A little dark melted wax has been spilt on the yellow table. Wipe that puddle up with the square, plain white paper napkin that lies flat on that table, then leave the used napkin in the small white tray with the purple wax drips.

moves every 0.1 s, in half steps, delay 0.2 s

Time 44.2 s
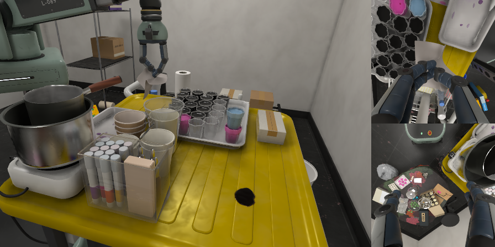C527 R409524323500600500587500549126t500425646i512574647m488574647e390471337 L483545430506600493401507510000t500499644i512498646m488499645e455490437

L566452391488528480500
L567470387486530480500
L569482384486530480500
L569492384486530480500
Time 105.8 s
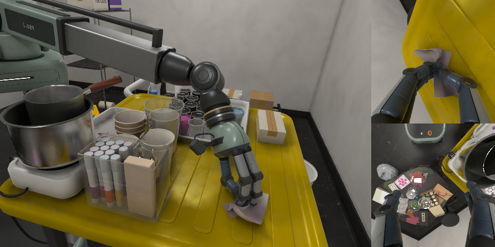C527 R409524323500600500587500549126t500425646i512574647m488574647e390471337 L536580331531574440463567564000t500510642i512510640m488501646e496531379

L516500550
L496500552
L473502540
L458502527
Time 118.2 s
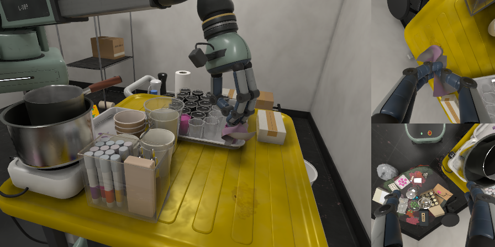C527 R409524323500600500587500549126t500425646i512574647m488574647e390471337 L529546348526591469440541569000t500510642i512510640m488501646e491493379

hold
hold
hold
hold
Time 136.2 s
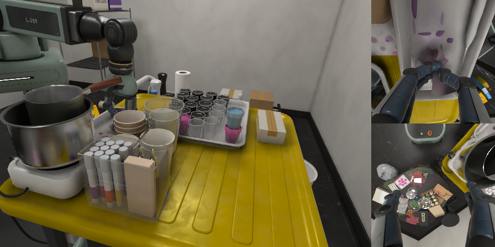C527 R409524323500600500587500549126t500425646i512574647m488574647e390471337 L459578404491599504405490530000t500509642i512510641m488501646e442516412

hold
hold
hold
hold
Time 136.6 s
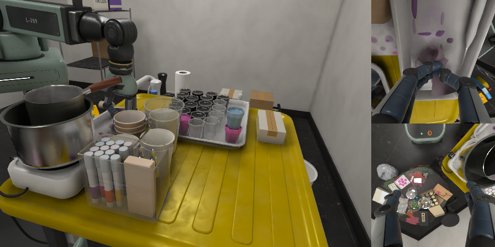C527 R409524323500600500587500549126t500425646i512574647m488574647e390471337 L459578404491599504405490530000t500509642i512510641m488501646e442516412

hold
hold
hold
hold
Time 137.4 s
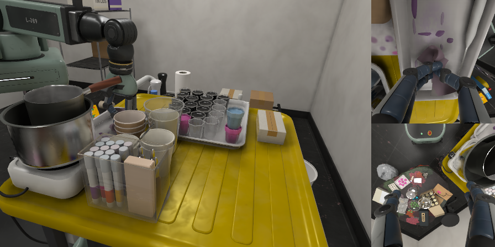C527 R409524323500600500587500549126t500425646i512574647m488574647e390471337 L459578404491599504405490530000t500509642i512510641m488501646e442516412

hold
hold
hold
hold
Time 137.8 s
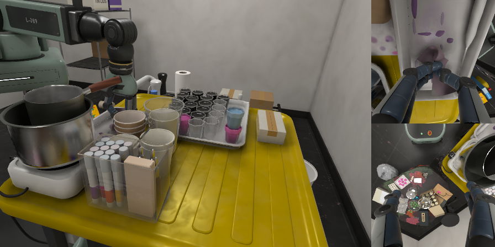C527 R409524323500600500587500549126t500425646i512574647m488574647e390471337 L459578404491599504405490530000t500509642i512510641m488501646e442516412

L498500500t500485492i500505497m500517490
L498502500t500497498i500490502m500501496
Lt500513502i500474505m500482500
Lt500520504i500469506m500476501
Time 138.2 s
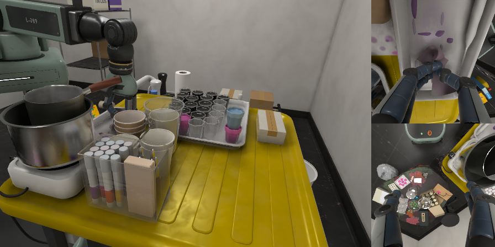C527 R409524323500600500587500549126t500425646i512574647m488574647e390471337 L459578404491599504405490530000t500509642i512509641m488501646e442516412

Lt500522504m500475501
Lt500513502i500480502
Lt500505501m500492500
L500496500t500501500
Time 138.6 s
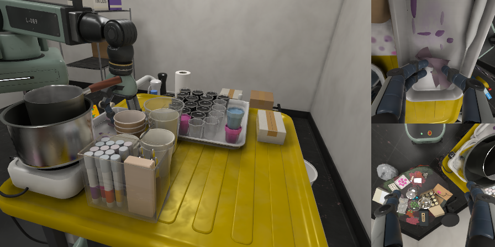C527 R409524323500600500587500549126t500425646i512574647m488574647e390471337 L459578404491599504405490530032t500528645i512481646m488477647e442516412

L500478500t500499500
L500456500i500499500
L500430502
L501414506
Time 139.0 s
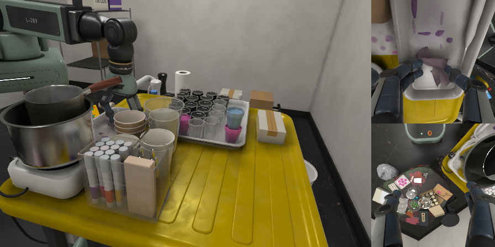C527 R409524323500600500587500549126t500425646i512574647m488574647e390471337 L459577404491599504405490530041t500530646i512472646m488472647e442515412

L505398515
L507390523
L508390529
L508400529
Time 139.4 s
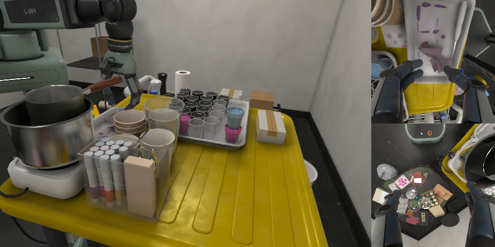C527 R409524323500600500587500549126t500425646i512574647m488574647e390471337 L459562406491599504405490530040t500529646i512472646m488472647e442505413

L507420523
L505442517
L504468509
hold
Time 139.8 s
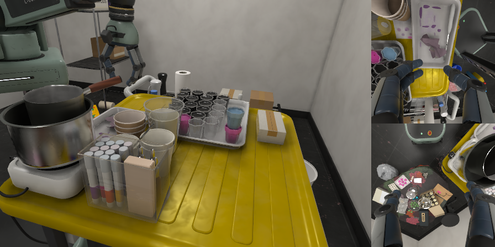C527 R409524323500600500587500549126t500425646i512574647m488574647e390471337 L461546410491600504405490530040t500529646i512472646m488472647e443492416

hold
hold
hold
hold
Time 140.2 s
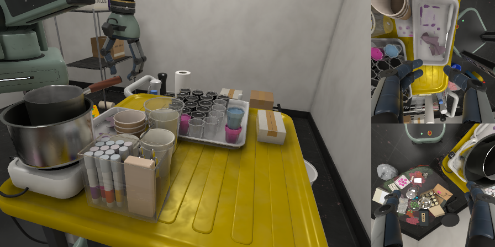C527 R409524323500600500587500549126t500425646i512574647m488574647e390471337 L461543411491599504405490530040t500529646i512472646m488472647e444489417

hold
hold
hold
hold
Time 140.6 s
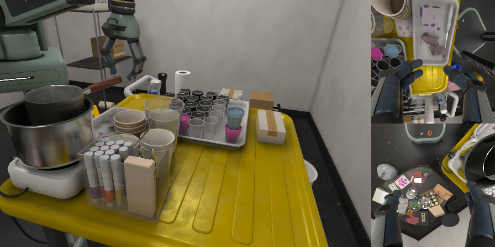C527 R409524323500600500587500549126t500425646i512574647m488574647e390471337 L461543411491599504405490530040t500529646i512472646m488472647e444489417

hold
hold
hold
hold
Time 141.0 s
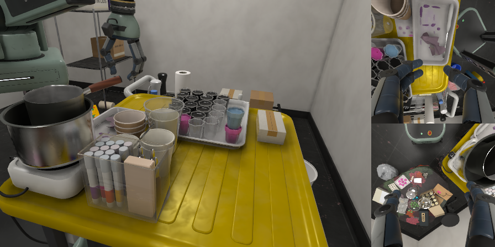C527 R409524323500600500587500549126t500425646i512574647m488574647e390471337 L461543411491599504405490530040t500529646i512472646m488472647e444489417

hold
hold
hold
hold
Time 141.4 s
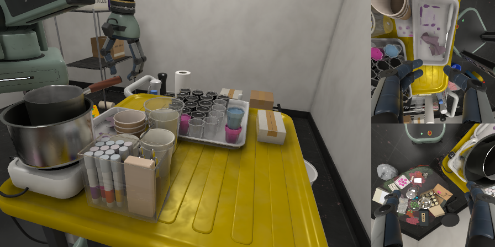C527 R409524323500600500587500549126t500425646i512574647m488574647e390471337 L461543411491599504405490530040t500529646i512472646m488472647e444489417

hold
hold
hold
hold
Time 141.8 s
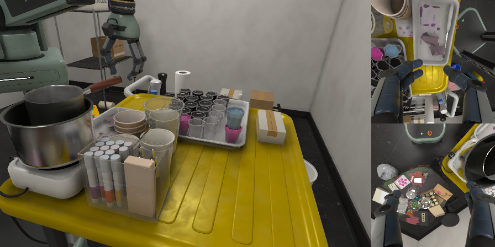C527 R409524323500600500587500549126t500425646i512574647m488574647e390471337 L461543411491599504405490530040t500529646i512472646m488472647e444489417

hold
hold
hold
hold
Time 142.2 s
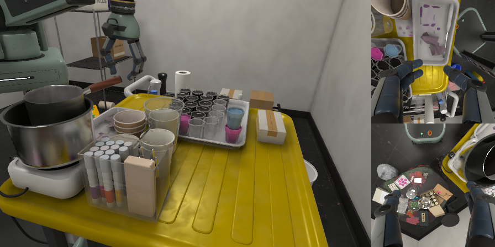C527 R409524323500600500587500549126t500425646i512574647m488574647e390471337 L461543411491599504405490530040t500529646i512472646m488472647e444489417

hold
hold
hold
hold
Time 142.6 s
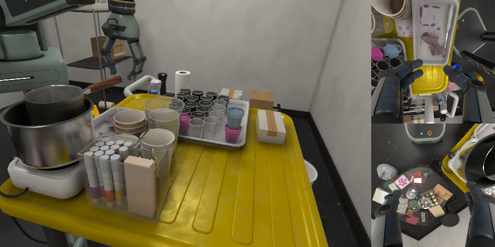C527 R409524323500600500587500549126t500425646i512574647m488574647e390471337 L461543411491599504405490530040t500529646i512472646m488472647e444489417

done
